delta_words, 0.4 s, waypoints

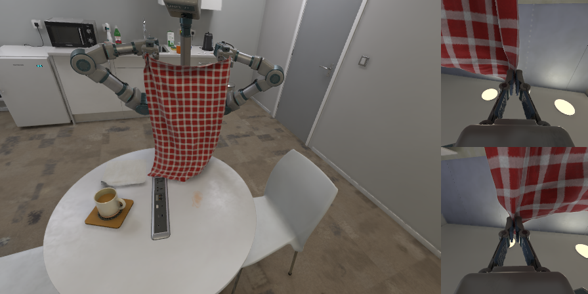R -277 237 924, 18 5 -98, 98 0 18, 2. L 64 235 983, 19 5 -98, 98 -1 19, 3. Base. Camera 1562, 6 57 82, 100 -10 0

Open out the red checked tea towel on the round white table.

R left 9 up 61 away 50 tipnear 11 tipright 2 open 2 L left 9 up 61 away 49 tipnear 10 tipright 2 open 3 B500500500
